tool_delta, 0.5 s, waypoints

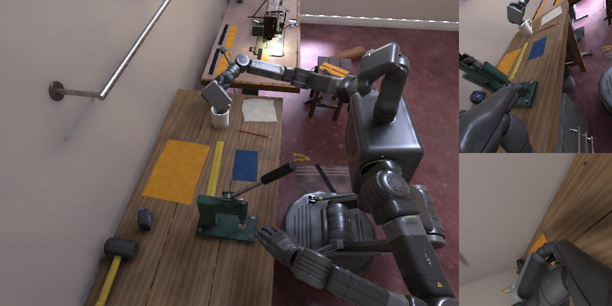R -95 752 953, -24 -26 -94, -74 67 0, 85, tips 15 -3 124, 21 96 126, 4 97 126, -12 97 122, -27 93 108. L 141 858 282, 0 100 0, 48 0 -88, 96, tips 15 31 112, 22 -124 112, 4 -124 113, -13 -125 110, -29 -120 89. Camera 932, -2 78 62, 100 2 0

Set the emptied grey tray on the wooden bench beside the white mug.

R492504552451450501485t501527501i499482501m500492500r500497500 L500500500t500500500m500501500r500500500l500500500
